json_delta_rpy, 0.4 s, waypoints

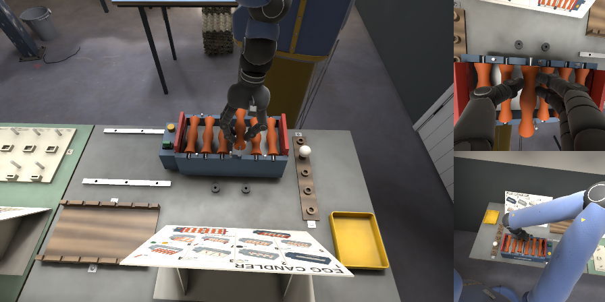R 578 -13 983, 23 -6 -97, 29 -95 13, 18, tips 0 -20 176, 15 20 177, -15 21 178. Base. Camera 1013 112 1570, -52 -20 -83, -34 94 -2

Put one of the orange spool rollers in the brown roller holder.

{"arm": {"position": {"x": 0.8, "y": -2.4, "z": 16.6}, "rotation": {"roll": -0.1, "pitch": 0.1, "yaw": 0.0}, "grip": 0.02, "thumb": {"thumb_x": 0.0, "thumb_y": 26.4, "thumb_z": -12.5}, "index": {"index_x": 0.0, "index_y": -20.3, "index_z": -8.3}, "middle": {"middle_x": 0.0, "middle_y": -22.2, "middle_z": -8.9}}}
